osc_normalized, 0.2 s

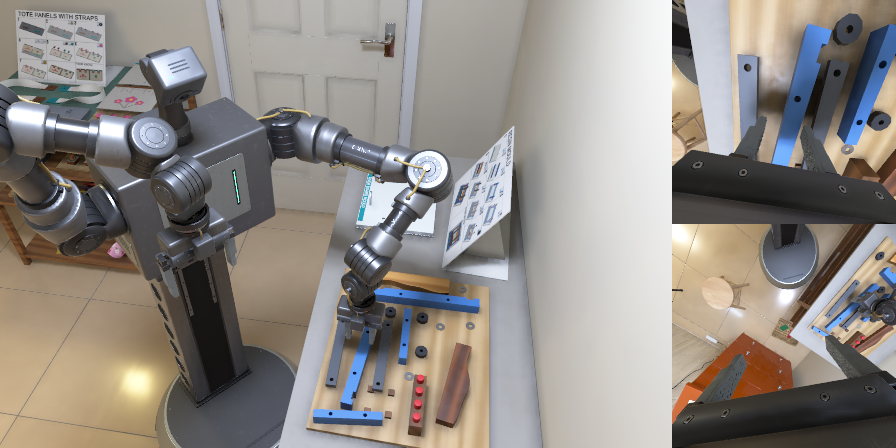R 364 -131 495, 0 0 -100, 0 100 0, 110. L 421 211 72, 0 0 -100, 83 56 0, 48. Base. Camera 1091 -397 1282, -58 46 -67, 63 77 -1

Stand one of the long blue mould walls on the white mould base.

[0.000, 0.000, 0.000, 0.000, 0.000, 0.000, -1.00, 0.076, -0.048, -0.027, 0.000, 0.000, 0.000, 0.23, 0.000, 0.000, 0.000]
